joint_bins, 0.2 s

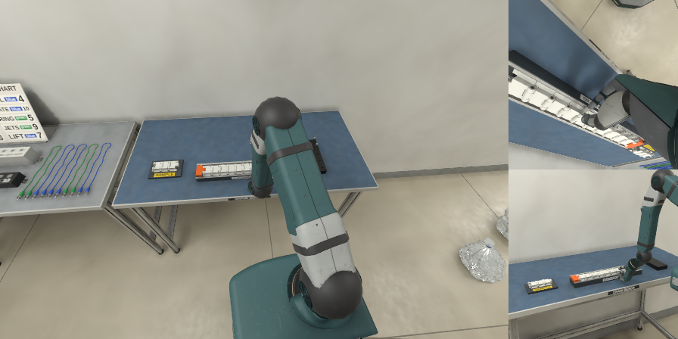R joints -9 53 123 -38 -160, 589 56 915, 97 -6 -22, -20 25 -95, 7, tips 15 31 125, 15 62 125, 6 44 74. Torso joints 768. Base. Camera 13 159 1713, 60 -12 -79, -19 -98 0

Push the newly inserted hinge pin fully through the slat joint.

129 128 124 131 127 17 128 128 128 128 128 128 128 128 128 128 128 128 128
